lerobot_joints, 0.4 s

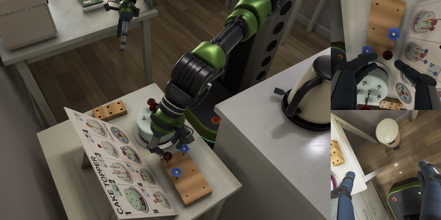R joints -3 -8 92 54 -54 90, 513 -112 108, 36 13 -92, -36 -89 -27, 126, tips 0 -75 146, 12 74 147, -12 74 147. L joints 19 19 66 12 -47 158, 618 397 107, -1 3 -100, 100 5 -1, 34, tips 0 26 145, 12 -25 146, -12 -25 147. Torso joints 640. Base. Camera 830 725 730, -34 -55 -77, -85 53 0
{"right_j1.pos": -2.8, "right_j2.pos": -7.7, "right_j3.pos": 92.4, "right_j4.pos": 53.7, "right_j5.pos": -53.9, "right_j6.pos": 89.6, "right_grip.pos": 100, "right_thumb_x.pos": 0.0, "right_thumb_y.pos": -74.9, "right_thumb_z.pos": 145.6, "right_index_x.pos": 11.5, "right_index_y.pos": 73.7, "right_index_z.pos": 146.7, "right_middle_x.pos": -11.5, "right_middle_y.pos": 73.7, "right_middle_z.pos": 146.7, "left_j1.pos": 19.4, "left_j2.pos": 19.1, "left_j3.pos": 66.1, "left_j4.pos": 12.0, "left_j5.pos": -47.2, "left_j6.pos": 157.8, "left_grip.pos": 27, "left_thumb_x.pos": 0.0, "left_thumb_y.pos": 26.2, "left_thumb_z.pos": 145.1, "left_index_x.pos": 11.5, "left_index_y.pos": -24.8, "left_index_z.pos": 146.3, "left_middle_x.pos": -11.5, "left_middle_y.pos": -25.1, "left_middle_z.pos": 146.7, "t1.pos": 639.7, "forward.pos": 0.0, "left.pos": 0.0, "turn_left.pos": 0.0}

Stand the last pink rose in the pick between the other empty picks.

{"right_j1.pos": -2.8, "right_j2.pos": -7.7, "right_j3.pos": 92.4, "right_j4.pos": 53.7, "right_j5.pos": -53.9, "right_j6.pos": 89.7, "right_grip.pos": 100, "right_thumb_x.pos": 0.0, "right_thumb_y.pos": -74.8, "right_thumb_z.pos": 145.6, "right_index_x.pos": 11.5, "right_index_y.pos": 73.6, "right_index_z.pos": 146.8, "right_middle_x.pos": -11.5, "right_middle_y.pos": 73.6, "right_middle_z.pos": 146.8, "left_j1.pos": 19.8, "left_j2.pos": 19.9, "left_j3.pos": 63.7, "left_j4.pos": 12.9, "left_j5.pos": -45.6, "left_j6.pos": 156.8, "left_grip.pos": 27, "left_thumb_x.pos": 0.0, "left_thumb_y.pos": 26.3, "left_thumb_z.pos": 145.0, "left_index_x.pos": 11.5, "left_index_y.pos": -24.9, "left_index_z.pos": 146.2, "left_middle_x.pos": -11.5, "left_middle_y.pos": -24.7, "left_middle_z.pos": 146.6, "t1.pos": 639.6, "forward.pos": 0.0, "left.pos": 0.1, "turn_left.pos": 0.0}
